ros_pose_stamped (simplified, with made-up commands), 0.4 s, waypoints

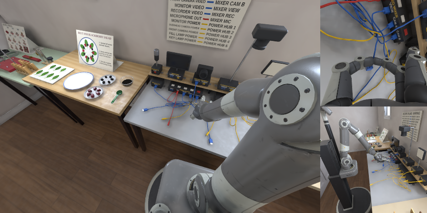R 534 55 63, 61 9 -78, 71 -50 50, 0, tips 0 -11 158, 30 103 174, 0 7 161, -30 107 171. Base. Head 16 52. Camera 12 178 701, 59 17 -79, 28 -96 0
pose: {position: {x: 0.5342, y: 0.0545, z: 0.0631}, orientation: {x: 0.811, y: 0.484, z: 0.303, w: 0.128}}
gripper: {position: 0.0000}
thumb: {thumb_x: 0.0000, thumb_y: -0.0106, thumb_z: 0.1582}
index: {index_x: 0.0303, index_y: 0.1026, index_z: 0.1736}
middle: {middle_x: 0.0000, middle_y: 0.0071, middle_z: 0.1609}
ring: {ring_x: -0.0303, ring_y: 0.1074, ring_z: 0.1707}
base: {forward: 0.0000, left: 0.0000, turn_left: 0.000}
head: {pan: 0.281, tilt: 0.906}

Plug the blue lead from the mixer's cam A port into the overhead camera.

pose: {position: {x: 0.5224, y: 0.0502, z: 0.0632}, orientation: {x: 0.839, y: 0.461, z: 0.259, w: 0.128}}
thumb: {thumb_x: 0.0000, thumb_y: 0.0105, thumb_z: 0.1428}
index: {index_x: 0.0303, index_y: 0.1078, index_z: 0.1698}
middle: {middle_x: 0.0000, middle_y: -0.0262, middle_z: 0.1327}
ring: {ring_x: -0.0303, ring_y: 0.1084, ring_z: 0.1703}
head: {pan: 0.282, tilt: 0.906}
